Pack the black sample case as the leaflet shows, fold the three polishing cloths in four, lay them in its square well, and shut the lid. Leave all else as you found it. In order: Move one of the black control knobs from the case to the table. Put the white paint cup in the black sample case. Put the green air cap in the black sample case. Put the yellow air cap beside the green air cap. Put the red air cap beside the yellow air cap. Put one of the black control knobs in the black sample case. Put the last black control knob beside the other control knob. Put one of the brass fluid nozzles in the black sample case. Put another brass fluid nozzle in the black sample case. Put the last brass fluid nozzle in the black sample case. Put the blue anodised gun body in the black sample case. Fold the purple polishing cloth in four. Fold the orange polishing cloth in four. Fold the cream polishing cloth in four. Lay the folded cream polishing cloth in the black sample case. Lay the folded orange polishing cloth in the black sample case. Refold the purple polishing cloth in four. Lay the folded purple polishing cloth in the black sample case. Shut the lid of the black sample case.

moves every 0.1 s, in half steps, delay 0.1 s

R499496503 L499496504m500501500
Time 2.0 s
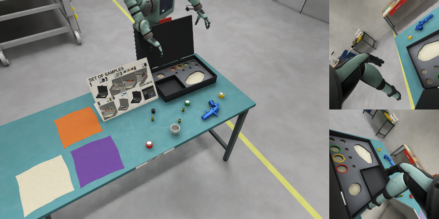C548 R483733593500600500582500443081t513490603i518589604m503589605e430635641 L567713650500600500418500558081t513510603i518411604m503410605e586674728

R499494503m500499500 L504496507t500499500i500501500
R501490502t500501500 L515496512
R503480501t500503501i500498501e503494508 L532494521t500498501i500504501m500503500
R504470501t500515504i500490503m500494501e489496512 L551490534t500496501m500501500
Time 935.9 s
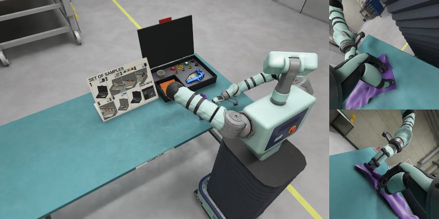C548 R576790511451585481421448469004t513531604i518548606m503548605e679731535 L564790492494600497408494462028t513481605i518441605m504440605e512691451

L492500496
L491500497
L489500497
L489500497i500500501
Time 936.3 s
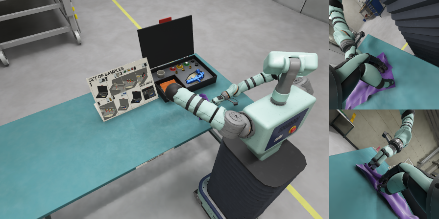C548 R576790511451585481421448469004t513531604i518548606m503548605e679731535 L563790491494600497408494462028t513481605i518440605m504440605e510691449

L490500495
L490500495
Rt499485503 L488502496i501502500
L489502497
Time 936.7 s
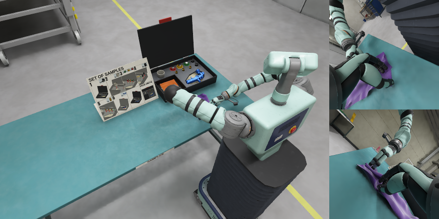C548 R576790511451585481421447469004t513531604i518548606m503548605e679731535 L560790491495600497408494462029t513481605i518438606m504440605e509692447

R500506500 L488500496i500504499
Rt499486502 L488500496i500504499
L489500497
R500504500
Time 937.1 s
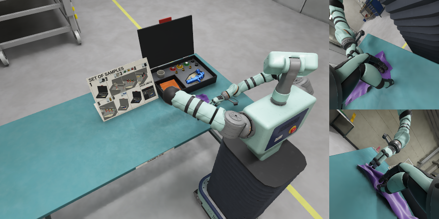C548 R576790511451585481421448469004t513531605i518548606m503548605e679731535 L558790490495600497408494462028t513481605i518441605m504440605e507693445

L497500499
hold
R502506499 Li499501500
hold
R502504499t498487502
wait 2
Rt498488502 Li500500499
L499500496i501500500
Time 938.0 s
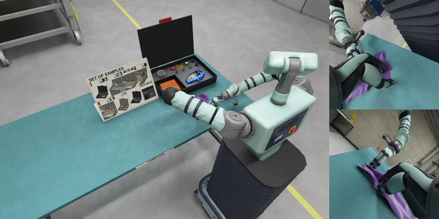C548 R576789511451585481421448469004t513531604i518548606m503548605e679731535 L557790490495600497408494462028t513481605i517441605m504440605e507693444

L497500491
L496500489m500501501
L496500489
Rt498489502 L496500489
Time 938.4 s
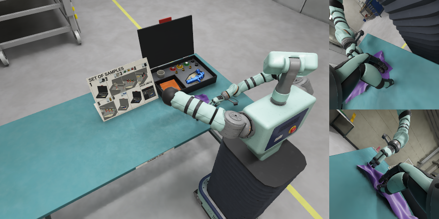C548 R576790511451585481421448469004t513531604i518548606m503548605e679731535 L557790489494600498408494462028t513481605i518441605m504440605e506692443

L496500489i499500500
L496500489
L496500489m500499500
L496500489
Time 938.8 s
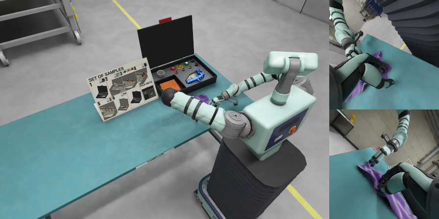C548 R576790511451585481421448469004t513531604i518548606m503548605e679731535 L556790486494600498408494462027t513481605i517441605m503441605e506692442

L496500489
hold
Rt498489502
hold
Rt498490502
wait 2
L499492498
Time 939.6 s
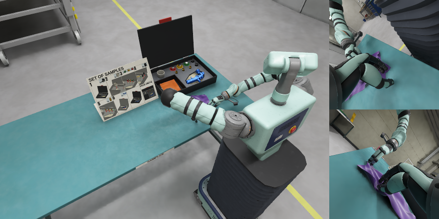C548 R576790511451585481421448469004t513531604i518548606m503548605e679731535 L555790485494600498408494462028t513481605i517441605m503440605e505692440

R500506500 L501486497m500501501
L502484499m500501500
L502486499500498500500
R499504498 L504490501501494497500
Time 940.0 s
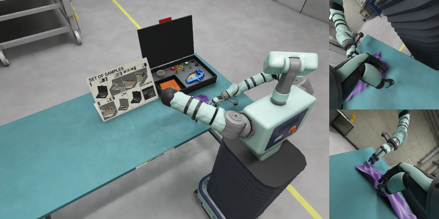C548 R576790511451585481421448469004t513532604i518548606m503548605e679731535 L555788485494600497408494462028t513481605i517441605m503440606e505690440

L507492502503490495500
Rt498489502 L509494501504486492500
Rt498489501 L509498501504486492500
L508500499504486492500
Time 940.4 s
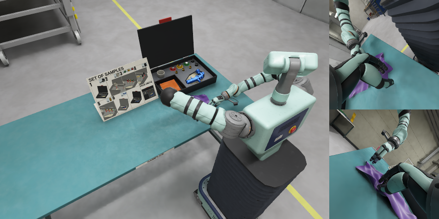C548 R576790511451585481421448469004t513532604i518548606m503548605e679731535 L556787486498600499410498456027t513481605i517441605m503441605e504689439

L508500499504488494500
Rt499490502 L506504500503492497500
R502504499t500498501i500496499m500498499 L504508499
Rt501506498i500493497m500496498 L504508499500498500500
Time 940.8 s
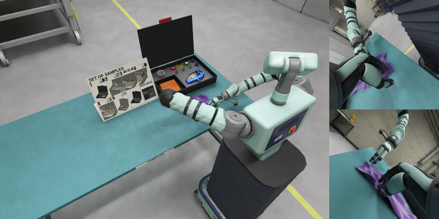C548 R576790510451585481421448469004t512531603i518548606m503548605e679731535 L558787486502600502415503448027t513481605i517441605m503441605e504690438

R500504500t502512496i499490496m500495498 L502506499500498500500
L499504498
R501500497t501507498 L501502497
R501502497t501505498i500495498
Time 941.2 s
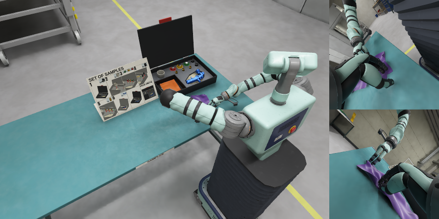C548 R576791511451585481421448469000t513536602i517543604m503543604e679731534 L558790486502600501415503447027t513481605i517441605m503441605e504692439

Rt501502499
R501502497t501500500i500497499m500500501
R499504498t501498501i500498500m500501501
Rt501497502
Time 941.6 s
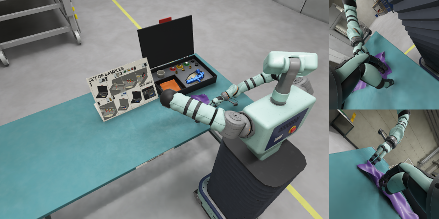C548 R576791511451585481421448469000t512538601i518544604m503543604e679732534 L558790486502600502415503447027t513481605i517441605m503441605e504692439

R501504497t501496502i500498499m500501500
Rt500494502i500498499
L499500498
L499502498
Rt500493503i499498500 L502504499
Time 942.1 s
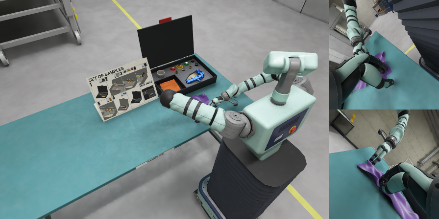C548 R576791511451585481421448469000t513538601i518545605m503545604e679732534 L558790486502600501415503447027t513481605i517441605m503441605e504692439

L502504499
R499506498 L501504497m500499500
R499506498
hold
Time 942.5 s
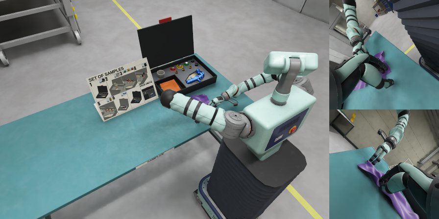C548 R576791511451585481421447469000t512539602i518546606m503545604e679732534 L558790486502600502415502447028t513481605i517441605m503441605e504692439

Ri500498499
Lm500499500
Rm500500501
R499504498
Lt500499499
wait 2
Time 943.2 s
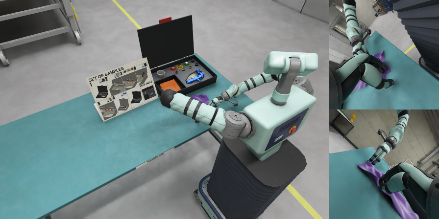C548 R576791511451585481421448469000t512539602i518546606m503545605e679732534 L558791486502600501415502447028t513481604i517441605m503440605e504692439

Lt500499500i501499500m500499501
hold
L502502499498500501500
L502504499t500498500i500501500m500501500
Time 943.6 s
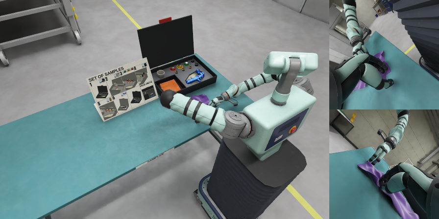C548 R576791511451585481421448469000t512539602i518546606m503545605e679732534 L558791486502600501415503447028t513481604i518441605m503441605e504693439

hold
L502504499t501492499i500505499m500502500
L504502501t501487497i499508498m500504499
L504502501t501487497i499508498m500504499
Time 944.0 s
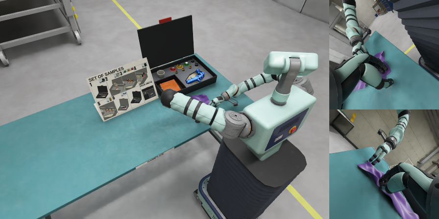C548 R576791511451585481421448469000t512539602i518546606m503545605e679732534 L558791486502600501415502447025t513480604i518442605m503442605e505692440

L504502501t501488496i500508498m500505499
Lt500494499i500504499m500503500
L502500499t499509503i501495502m500498502
L503500501t499507504i500497503m500501502
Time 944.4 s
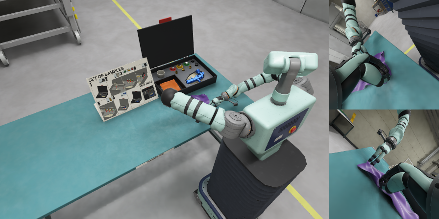C548 R576791511451585481421448469000t512539602i518546606m503545605e679732534 L559791487502600501415502447003t514465601i517452603m504448603e505692441

L504500501i500496502m500497502
L504502501t500496499i500502500m500500501
L504502501t501488496i500506498m500503499
L505502503t501487496i500507498m500504499
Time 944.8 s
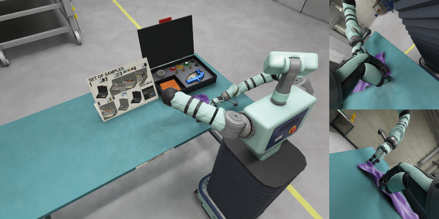C548 R576791511451585481421448469000t512539602i518546606m503545605e679732534 L560791487502600501415502447008t513470603i518450604m504449604e506692442

Lt501489496i500507498m500503499
L503500501t500495499i500503499m500501500
Lt499506503i500499502m500500502
L504500501t500505503m500501502
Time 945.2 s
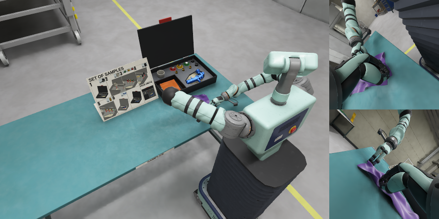C548 R576791511451585481421448469000t512539602i518546606m503545605e679732534 L561791488502600501415502447000t513462601i518455603m504452603e506692443

Lt500502502i500500502m500501502
Li500502501m500502501
Lt500499501i500502501m500503501
Lt500498501i500503500m500503501
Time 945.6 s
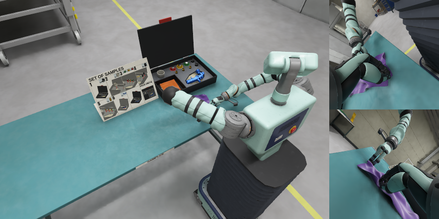C548 R576791511451585481421448469000t512539602i518546606m503545605e679732534 L561791488502600501415502447000t513465604i518457605m504455604e507691444

Lt500497501i500504499m500504501
Lt500496500m500504500
Lt500495499i500503499m499500500
Lt501490496i499508497m500502499
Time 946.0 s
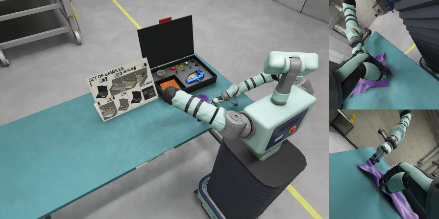C548 R576791511451585481421447469000t512539602i518546606m503545606e679732534 L561790488502600501415502447000t512464605i518457606m504459605e507691444

Lt502483493i498513495m500504498
Lt502480491i498515493m501506497
hold
L500496500
L500494500i499514494
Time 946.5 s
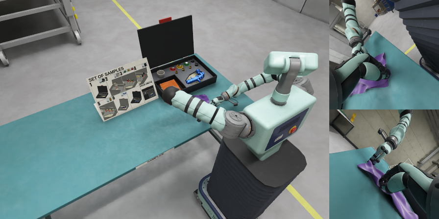C548 R576791511451585481421447469000t512539602i518546606m503545606e679732534 L561791488502600501415502447000t511460604i517458605m504460604e507691444

L501492502
L501488502
L501484502t503482492
L503486501
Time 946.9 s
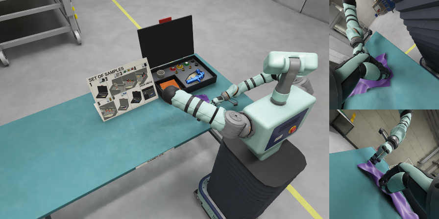C548 R576791511451585481421448469000t513539602i518546606m503545606e679732534 L561789488502600501415502447000t511460604i519461605m504460605e507690444

L503490501t501503501i499498501m500498501
L501492502
L500492500
Lt501496498i499505498m500501499
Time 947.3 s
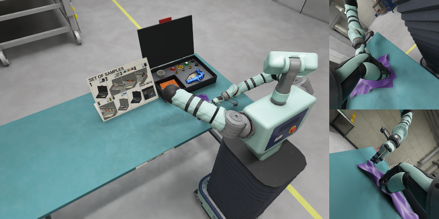C548 R576791511451585481421448469000t513539602i518546606m503545606e679732534 L562787489502600501415502447000t512461604i519458606m504459605e507689444

Lt502494498i499506498m500502499
Lt502492497i499507497m500503498
Lt502492497i499508497
Lt502493497i499507497m500502499
Lt502492497i499508497m500502499
Lt502491497i498508497
Lm500503499
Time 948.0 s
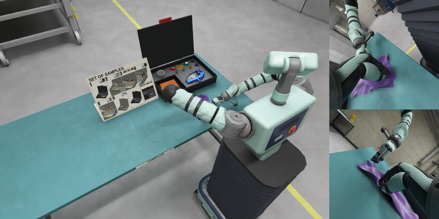C548 R576791511451585481421448469000t513539602i518546606m503545606e679732534 L561787489502600501415502447000t512460604i519458605m503459605e507688444

Lt502496498i499505498m500501499
Lt502499500i500503499m501500500
Lt502498500
Lt502494498i499506498m500502499
Lt501496498i499505498m500502499
Lt501498499i499504499m500501500
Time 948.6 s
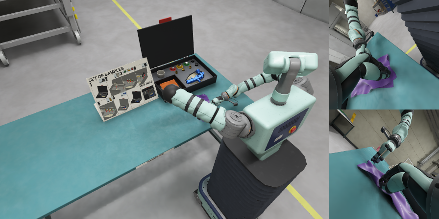C548 R576791511451585481421448469000t513539602i518546606m503545606e679732534 L561787489502600501415502447000t512461604i519457606m504459605e507688444

Lt501499500i499502499
Li499502499
Lt502498499
Lt502499500i500501500m500500499
hold
Lt502497499i500502499
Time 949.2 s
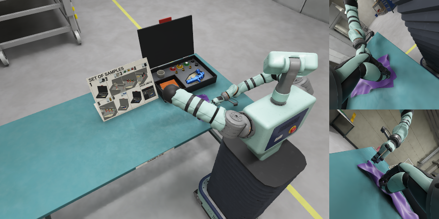C548 R576791511451585481421448469000t512539602i518546606m503545606e679732534 L562787489502600501415502447000t511463604i518459605m503459605e507688444

Lt502495498i499504498m500501499
Lt502492497i499507497m500502499
Lt502488495i498510496m500504498
Lt503487494i498511496
Lt503489495i498510496m501504498
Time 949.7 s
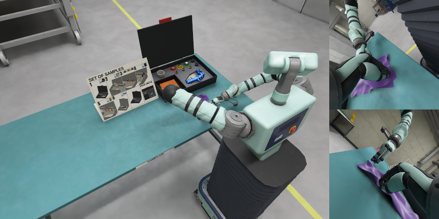C548 R576791511451585481421448469000t513539602i518546606m503545606e679732534 L562787489502600501415502447000t512461604i518457605m503459605e507688444

Lt503491497i499509497m501503499
Lt503494498i500506498m501502499
Lt503495498i500504498
Lt503497499i500503499m500502499
Lt503495498i500504498m500502499
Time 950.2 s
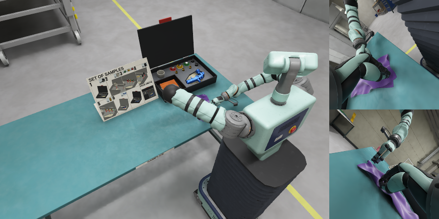C548 R576791511451585481421448469000t513539602i518546606m503545606e679732534 L562787489502600501415502447000t511461604i517459605m503458605e507688444

Lt503493498i500505498m500503499
Lt503490496i499508497m501504498
Lt503489495i498509496
Lt503493497i499507497m501503498
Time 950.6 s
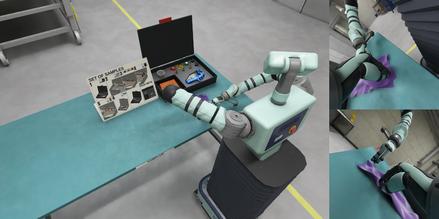C548 R576791511451585481421448469000t513539602i518546606m503545606e679732534 L562787489502600501415502447000t511460603i518458605m503459605e507688444

Lt503492497
Lt504488495i499510496m500505497
Lt503487494m500506497
Lt503489496i498509496m500505498
Lt503494498i500505498m501503499
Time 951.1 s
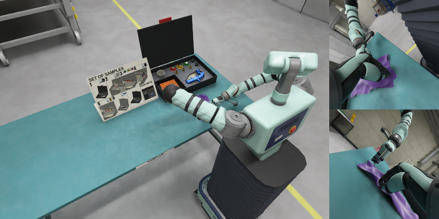C548 R576791511451585481421448469000t513539602i518546606m503545606e679732534 L562787489502600501415502447000t510459603i517460605m503458605e507688444

Lt503497499i501503499m501502499
Lt503499500i501501500
Lt503498500
Lt502499500m500501499
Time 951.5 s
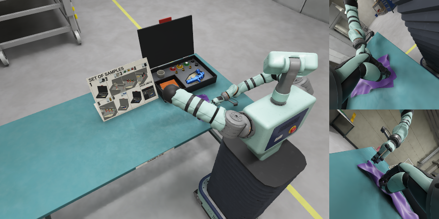C548 R576791511451585481421448469000t512539602i518546606m503545606e679732534 L562787489502600501415502447000t511460604i518459605m503458605e507688444

Lt502500500i499501499
hold
Lt502498499i499503499m500502499
Lt503495499i499504499m501503499
Lt503494498
hold
Lt503496498m500503498
Lt503496498
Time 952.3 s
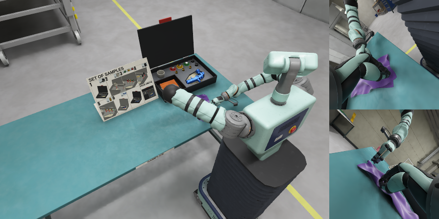C548 R576791511451585481421448469000t513539602i518546606m503545606e679732534 L562787489502600501415502447000t511460603i518459605m504457606e507688444

Lt503493498i499507498m500504498
Lt503489496i499509496m501505497
Lt503492497i499507497m501504498
Lt503498500i500501500m500503499
Lt503497499i500502499
Lt503497499i500501499
Lt503500500i501500500m500502499
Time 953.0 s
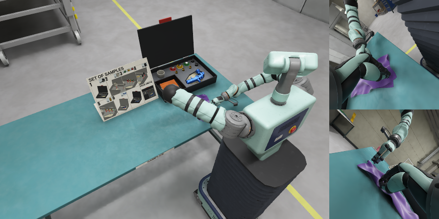C548 R576791511451585481421448469000t513539602i518546606m503545606e679732534 L562787489502600501415502447000t510461604i517460605m503457606e507688444

Lt503499500i501500500
Li499500500m501502499
Lt502502501i499498501m501501499
hold
Lt503497499i500502499m500502498
Lt503494498i500505498m500504498
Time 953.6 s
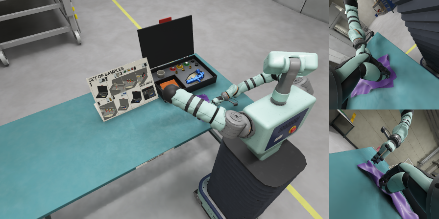C548 R576791511451585481421448469000t513539602i518546606m503545606e679732534 L562787489502600501415502447000t510462604i517458605m503457606e507688444

Lt503491496i499507497
Lt503490496i499508497m501505498
Lm501505497
hold
Lt502500501i499501500m500502499
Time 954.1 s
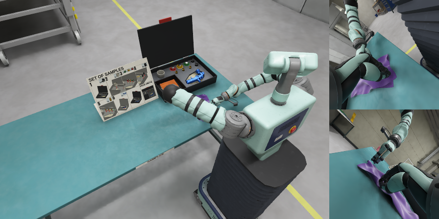C548 R576791511451585481421448469000t513539602i518546606m503545606e679732534 L562787489502600501415502447000t511459603i518460605m503457606e507688444

Lt502500500m500502499
Lt502502501i499499501m500501500
Lt503499500i500501500m500503499
Lt503497499i500503499m500503498
Lt503494498i499505498m501504498
Lt503497499i499503499m501503498
Li499503499
Lt503495498i499504498m500504498
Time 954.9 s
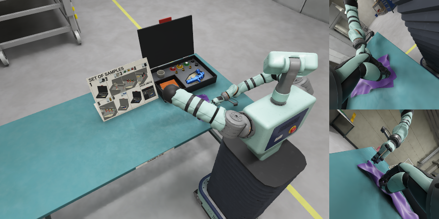C548 R576791511451585481421448469000t513539602i518546606m503545606e679732534 L562787489502600501415502447000t510460603i517459605m503457606e507688444

Lt503497499i499504499m500503498
Lt503494498i499505498m500504498
Lt504491496i499507497m501505497
Lt504492497
Lt504491497
Lt504489496i500508497m500507497
Lt504490496i500507497m500506497
Lt503494498i500505498m501505498
Lt502504501i500497501m501501499
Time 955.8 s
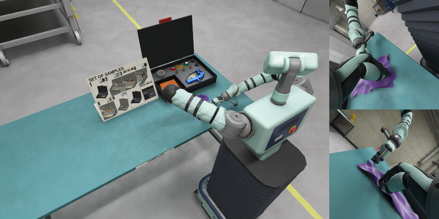C548 R576791511451585481421448469000t513539602i518546606m503545606e679732534 L562787489502600501415502447000t510459603i518461604m503457606e507688444

hold
Lt502503501
Lt503495499i499503499m500504498
Lt503492498i499505498m500505498
Lt503495498i499504498m500504498
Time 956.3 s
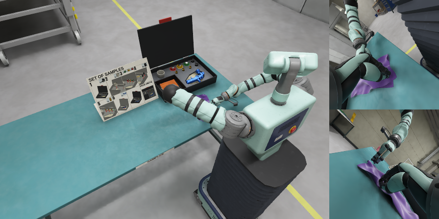C548 R576791511451585481421448469000t513539602i518546606m503545606e679732534 L562787489502600501415502447000t510461604i518459605m503457606e507688444

Lt503499500i499501500m501503499
Lt503495498i499504499m501505498
Lt503493497i499505498m501505497
Lt503497499i500504499m500504498
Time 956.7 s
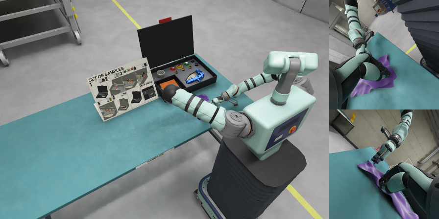C548 R576791511451585481421448469000t513539602i518546606m503545606e679732534 L562787489502600501415502447000t510460603i518459605m503456606e507688444

Lt503498500i500501500
Lt503496499i500502499
Lt503500500i499500500m501503499
Lt503502501i500499501m501502499
Lt503501500
Lt503498500i500501500m500503498
hold
Lt503497499i499502499
Lt503497499m500504498
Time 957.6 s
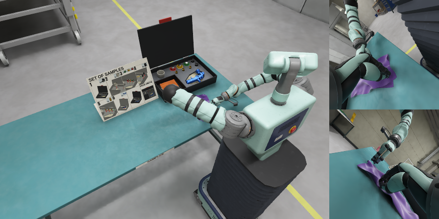C548 R576791511451585481421448469000t513539602i518546606m503545606e679732534 L562787489502600501415502447000t510460604i518460605m503456606e507688444

Lt503495498i499504499
Lt504493497i499505498m501505497
Lt504494498i500504498
Lt503497499i500502499m501504498
Lt504494498i500503499m500505498
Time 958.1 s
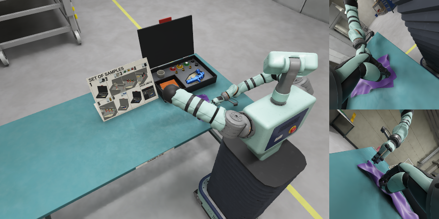C548 R576791511451585481421448469000t513539602i518546606m503545606e679732534 L562787489502600501415502447000t510460603i517461604m503457606e507688444

Lt503496499i500501500m500504498
Lt503497499
Lt503499500i499500500m501503498
hold
Lt503496499i499502499m500504498
Lt504494498i500504499m500505498
Lt504492497i500505498m500505497
Lt504495499i500503499m501505498
Lt503500500i500499500m501503498
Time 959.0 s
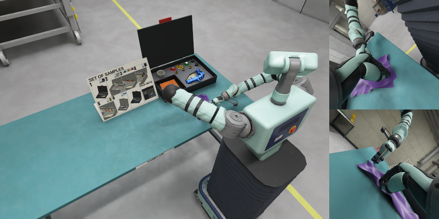C548 R576791511451585481421448469000t513539602i518546606m503545606e679732534 L562787489502600501415502447000t510460603i518461605m503457606e507688444

Lt503502501i500498501m501502499
hold
Lt503498500i499500500m500503499
Lt503497499i499502499m500504498
Li500502499
Lt503496499i500503499
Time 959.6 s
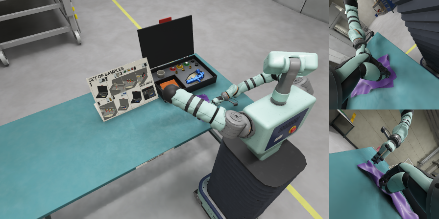C548 R576791511451585481421448469000t513539602i518546606m503545606e679732534 L562787489502600501415502447000t510461604i517460605m503456607e507688444

Lt504491497i499505498m501506497
Lt504492497i499505498
Lt503497499i500502499m500504498
Lt503496499i500503499
Lt503495498i499504498m500505497
Li499503498
Lt503496499i499503499m501504498
